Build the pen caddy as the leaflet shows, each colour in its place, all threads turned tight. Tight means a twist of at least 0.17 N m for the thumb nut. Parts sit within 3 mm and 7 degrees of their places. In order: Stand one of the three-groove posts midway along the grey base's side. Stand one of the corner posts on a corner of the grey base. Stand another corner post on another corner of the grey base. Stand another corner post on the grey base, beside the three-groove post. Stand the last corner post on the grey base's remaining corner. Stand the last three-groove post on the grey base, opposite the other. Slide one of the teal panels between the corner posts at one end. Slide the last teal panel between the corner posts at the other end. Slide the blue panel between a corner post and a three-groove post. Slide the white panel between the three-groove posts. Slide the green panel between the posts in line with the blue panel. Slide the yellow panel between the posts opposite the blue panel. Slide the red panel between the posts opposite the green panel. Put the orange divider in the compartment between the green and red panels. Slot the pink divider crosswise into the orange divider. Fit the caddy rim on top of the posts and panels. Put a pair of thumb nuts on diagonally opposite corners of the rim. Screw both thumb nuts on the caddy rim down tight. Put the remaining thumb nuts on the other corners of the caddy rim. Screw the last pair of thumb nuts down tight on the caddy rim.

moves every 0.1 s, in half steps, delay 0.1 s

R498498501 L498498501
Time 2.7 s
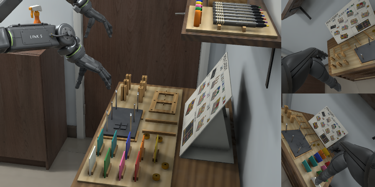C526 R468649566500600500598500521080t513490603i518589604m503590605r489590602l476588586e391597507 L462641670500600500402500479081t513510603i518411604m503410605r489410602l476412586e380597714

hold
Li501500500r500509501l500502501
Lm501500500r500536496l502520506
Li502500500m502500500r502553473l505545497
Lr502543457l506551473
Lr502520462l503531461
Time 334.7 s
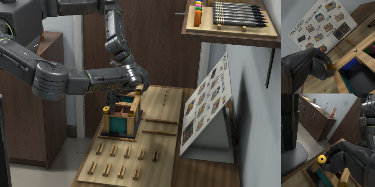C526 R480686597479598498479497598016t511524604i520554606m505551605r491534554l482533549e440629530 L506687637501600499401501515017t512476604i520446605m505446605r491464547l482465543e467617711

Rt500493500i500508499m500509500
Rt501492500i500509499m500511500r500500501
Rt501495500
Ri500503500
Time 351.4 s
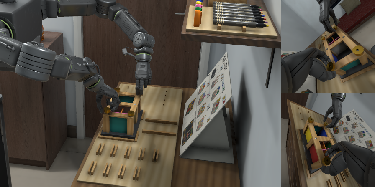C526 R477687596497600498584503555030t511518604i520561605m505561605r492533552l482533546e432610521 L507687637500600503490497600028t516482604i519440605m505441604r492466548l482467544e465619716

R507492497503428497500r500500502l500500503e522426543 L495496498496432500500i500499501m500498501l500500503
R510492498502440495500e509494511 L496496500496442502500t498501501r500499504l500500503
R506494499503444497500e495558478 L496496500498444501500t498500500
R499498503502430499500r499501502l500500501e487608462 L495498498500436500500t499500500
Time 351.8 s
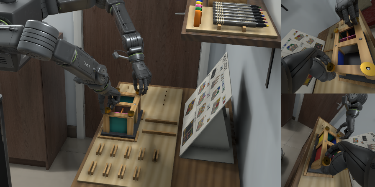C526 R478687596499600499549502587032t512517604i520561605m505561605r492533554l482533549e434598526 L507687637500600501449499586031t514483604i519439605m505439605r492466552l482467547e464609716

R496498500500402500500 L497498497500410500500r500500502l500500501
R495500498501374502500 L501498497499382498500l500500501
R496500500503354501500 L504498498498364496500r500501501l500500501
R495500504505356502500t500505500i500496500m500496500e563544570 L504498500498364495500t500496500i501505500m500505500r500501501l501500501e529530428
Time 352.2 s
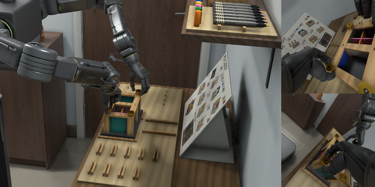C526 R478687596500600497511503599032t512517604i520561605m505561605r491534555l482533550e435614522 L506687637498600502421497562031t513483604i519439606m505439605r492465554l482467549e465611715

R497500503505376502500 L501500502500384496500t500495500i501506500e529504419
R497498503503406501500t500505500i500495500m500496500e549498565 L498500501500414496500i500506500m500505500e523480424
R496498502500444500500t500504500i500495500m500496500 L496498500501448497500t500501500i500502500m500502500
Ri499498500m500499500 Lt501496499i499502499m500502499r500500499
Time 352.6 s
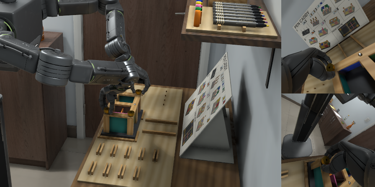C526 R478687596500600500435500576023t512521604i520557605m505557605r491534556l482533550e444620533 L507687637499600499400499490023t512480605i520444606m505444605r492466556l482467550e469614704

Rt501508498i499497499m500497499r500500498l501500498 Lt501490497i499504498m500504498r500500498l500500498
R498500501500498500500t501513496i499495498m500496498 Lt501482495i499509497m500508497r500500497
Rr500500497 Lt501483495m500508497
R498498501t501513496i499493498m500494498l501500498 Lm500508497r500500498l501500498
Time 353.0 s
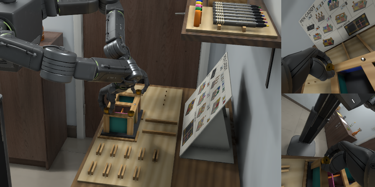C526 R478687596500600500427500568019t513524604i520556605m505556605r491534554l482533549e445619535 L506687637500600500402500479019t513477604i520446605m505445605r492466554l482467548e470612701

Rr500500498 Lr500500498
R496498502500520500500r500500498l500500498 L499498503500518500500r500500498l500500498
R496498502499544498500t500513496r500500498l500500498 L499498503500542500500r500500498l500500498
R496498500499582498500t500514496r500500498e461486447 L499498503500578500500e484488551
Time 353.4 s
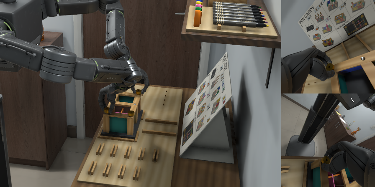C526 R478687596500600500428500570018t513524604i520555605m506555604r491534552l483533547e445619535 L507687637500600500402500481018t513477604i520447605m505446605r492466551l483467546e470612701

R496498502499616498500t501514496m499494498r500500498l500501498 L499498503500608500500r500500498l500499498
R498498501502636499500t502515496i499493498r500501498e440460435 L497498503500626500500
R498498501502642499500t503516495i499492498m499493498r500501498l500501498 L497498503500632500500
R499498503504624500500t503516495e469420479 L497498503497618499500r500499499l500499499e484476532
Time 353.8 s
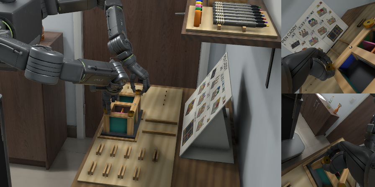C526 R478687595500600498487502599018t511524604i520555605m505555604r492534549l482534544e438616525 L506687637499600501409498541018t513477604i520446605m505446605r492466549l482466544e467610710

R499496503504598500500r500501499l500501499 L499498503497594499500
R499496503504574498500r500501499e509406533 L501498502495570498500
R496496502502562499500e513420538 L501496502497558497500t501486496i498510497r499499499e500496500
R495498504503554501500 L501496502497552499500e499526512
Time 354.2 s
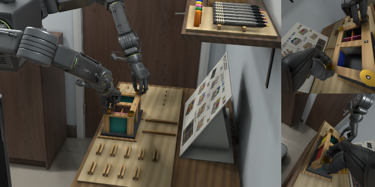C526 R478687595500600499541501591017t512524604i521555605m504554605r492535548l482535543e434602524 L506687637499600501442499581018t513476604i520446605m505445605r492466548l482465543e465605714

R495498504503558501500 L501498502499554498500e497562523
R495500504501578502500e486548469 L500498500500574500500e497598523
R499498503499606498500e486604465 L499498503500598500500
R502498504498630496500t505513496m501492497r500501499 L497498503496620502500t498484495i499508498m500506498r500499499
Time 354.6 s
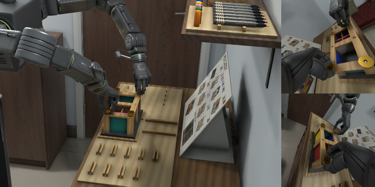C526 R477687596498600499571502571017t510526604i520555605m504556605r492535547l482535543e433602523 L507687637500600502473498596018t515477604i520446605m505447604r491465548l482465543e464612716

R504496500500646496500t506512497i499494498 L497498503496632502500t497486496i499508498m500505498
R502496499502636495500t503505499i499497499m500496499e554554550 L496496502495624502500t499494499i499504499m500503499e527550420
R501496502500614496500t499500500i499500500m499501500r500499501 L498496501495604502500t500501500i500501500m500501500r500501500
R501496502498560496500t498500499i500501500m499502500e537506538 L498496501496556502500t501502500i499500500m500500499
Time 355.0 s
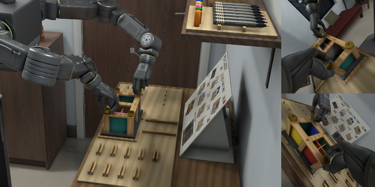C526 R477687596499600500600501504019t511524604i520555605m505555605r492536547l482535543e436616524 L507687637501600501541498591019t515477604i520445605m505445605r491464547l482465543e467625710

R498496501499502498500t499500499i500502500m500503500 L498496501498502501500t500502500i500499500m500499500
R498496501499440498500t501500499i500503500m500503500 L496496502500444500500t500503500i500499499m500499499
R497496499500394500500t501498500i500504500m500504500e449464451 L497496503502400499500t500504500i500497499m500497500e476474572
R497496499500370500500t503496500i500504500r500500503l501498502 L496496502500380500500i500497500m500497500
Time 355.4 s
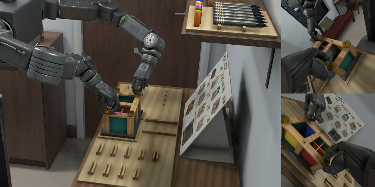C526 R478687596499600500600501505024t509521604i520558605m504559605r492535548l482535543e439616527 L507687637501600501539499592024t515480604i520443605m505443605r491465547l482465543e468626707

R496496500500364500500t503496501m501502500r500499503l500498504e465426476 L496496502498374501500i499497500e482434557
R497496499502376499500l500498504 L497496499496386500500
R500494500504404498500r500499504e514394540 L495494498496412500500t499501500i500499500m500498500r500501503l500502502
R504492498505430498500e527396560 L493494499496434500500t498501500l500502505e494456501
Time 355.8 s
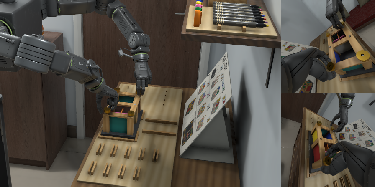C526 R476688596498600498571503571031t512517604i520561605m505561605r492534551l482533547e433606522 L507687638501600502473498596030t515482604i519439605m505441605r491465547l482465543e464617717

R507492497503448497500r500500504l501500501e523430551 L493496499496450502500r500501506l500500504
R508494499500456496500r500500502l501500501e508492512 L496498500498454501500l500500502e501506506
R504496500500456496500l501500501e492548473 L497500499500456500500t499500500l501500501
R498498501502454499500l500500501 L497498499499456498500r500500502l500500501e500526504
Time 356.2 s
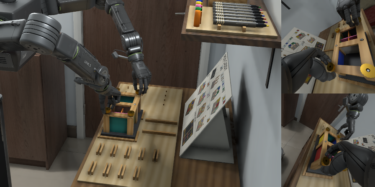C526 R478687596500600499546501589032t512517605i520561605m505561605r492534555l482532548e436594529 L506687638500600501446499584031t513483604i520439605m505439605r492467553l482467547e464611717

R495500498500432500500l500500501 L499498498500436500500l500500501
R495500498500400500500l500500501 L497500499500406500500l500500501
R496500500500370500500e534596522 L500500500499378498500l500500501
R498500501503352501500t501501500 L502498499498364496500l501500502e529520434
